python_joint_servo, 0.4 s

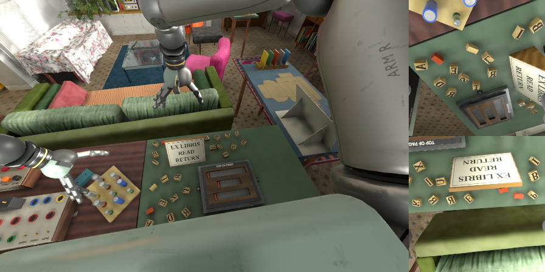R joints 126 1 -119 80 -69 40 77, 560 15 447, 0 0 -100, 0 100 0, 126, tips 0 -76 145, 23 102 129, 0 74 147, -23 102 129. L joints 63 92 -67 119 -72 17 -84, 385 383 297, 5 -39 -92, 91 -36 20, 126, tips 0 76 145, 23 -103 129, 0 -74 147, -23 -103 129. Torso joints 914. Base. Head -9 54. Camera 127 -7 810, 57 -9 -81, -15 -99 0
right.servo_j([2.194, 0.009, -2.081, 1.388, -1.196, 0.700, 1.350])
right.gripper.move(0.126)
right.move_thumb(0.000, -0.076, 0.145)
right.move_index(0.023, 0.102, 0.129)
right.move_middle(0.000, 0.074, 0.147)
right.move_ring(-0.023, 0.102, 0.129)
left.servo_j([1.091, 1.599, -1.169, 2.080, -1.259, 0.300, -1.463])
left.gripper.move(0.126)
left.move_thumb(0.000, 0.076, 0.145)
left.move_index(0.023, -0.103, 0.129)
left.move_middle(0.000, -0.074, 0.147)
left.move_ring(-0.023, -0.103, 0.129)
torso.move(0.914)
base.move(0.000, 0.000, 0.000)
head.move(-0.151, 0.948)

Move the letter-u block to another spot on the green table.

right.servo_j([2.198, 0.009, -2.085, 1.391, -1.191, 0.704, 1.354])
right.move_thumb(0.000, -0.075, 0.145)
right.move_index(0.023, 0.102, 0.130)
right.move_ring(-0.023, 0.102, 0.130)
left.servo_j([1.419, 1.364, -1.567, 2.037, -1.263, 0.170, -1.097])
left.move_index(0.023, -0.102, 0.130)
left.move_ring(-0.023, -0.102, 0.130)
